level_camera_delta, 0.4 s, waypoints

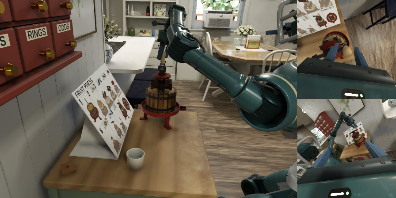R 652 104 1161, -95 7 -30, -25 41 88, 110. L 74 232 1064, -24 95 19, 59 -1 81, 49. Base. Camera 550, 1 40 92, 100 -2 0

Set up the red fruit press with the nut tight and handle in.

R500500500 L508465493 B500500500
